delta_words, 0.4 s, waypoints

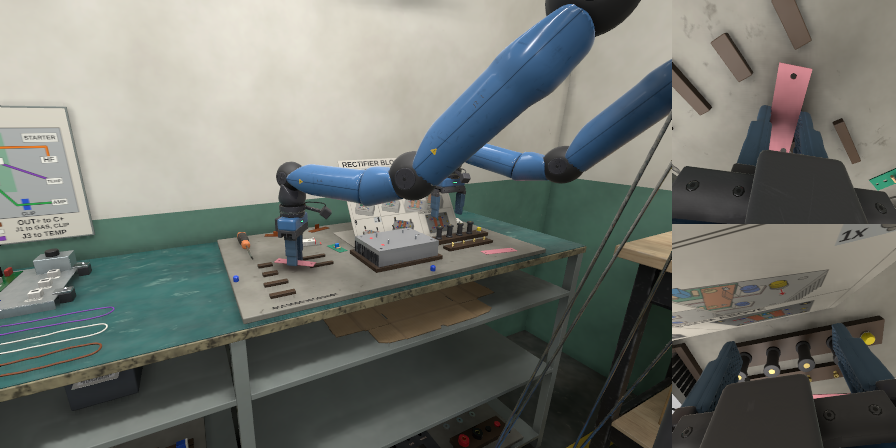R 385 285 1109, 0 100 0, 92 0 39, 94. L -114 342 830, 0 100 0, 26 0 97, 27. Base. Camera 386, 0 28 96, 100 1 0

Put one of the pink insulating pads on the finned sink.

R right 1 tipaway 0 L right 119 up 52 away 49 ccw 16 close 11 B500500500
